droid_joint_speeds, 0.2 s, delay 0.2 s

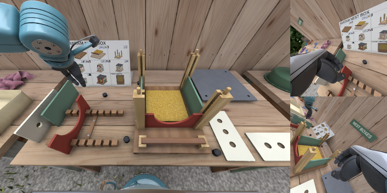R joints 125 99 -71 114 118 -82 -10, 355 -400 371, 21 14 -97, 80 55 25, 23, tips 15 28 124, 24 66 126, 6 66 126. L joints 134 47 -111 125 83 -102 132, 453 255 244, 9 -6 -99, -52 -86 1, 17, tips 15 -31 125, 24 -62 126, 7 -63 125. Torso joints 291. Base. Head 0 48. Camera 153 0 495, 67 0 -74, 0 -100 0

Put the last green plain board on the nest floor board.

[0.00, 0.00, 0.00, 0.00, 0.00, 0.00, 0.00, 0.76, 0.000, 0.000, 0.000, 0.000, 0.000, 0.000, 0.000, 0.000, 0.000, -0.06, 0.16, -0.40, -0.45, -0.21, 0.01, -0.04, 0.83, 0.000, 0.000, 0.000, 0.000, 0.000, 0.000, 0.000, 0.000, 0.000, 0.000, 0.000, 0.000, 0.00, 0.00, 0.00]
